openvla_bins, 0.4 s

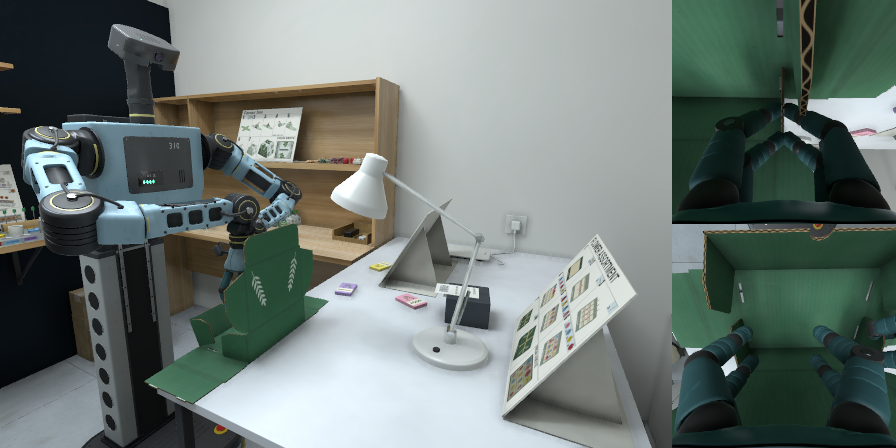R -213 181 868, 1 98 21, 47 -19 86, 62, tips 19 -40 131, 19 38 131, -19 38 132, -19 -38 132. L -121 199 997, 55 82 -13, 46 -18 87, 0, tips 18 5 130, 19 -8 130, -19 -4 129, -19 5 129. Base. Camera 1212, 1 -98 -21

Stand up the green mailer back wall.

101 146 92 128 128 128 158 128 128 128 128 128 128 128 128 128 128 128 128 128 128 128 128 128 128 0 128 128 128 128 128 128 128 128 128 128 128 128 128 128 128
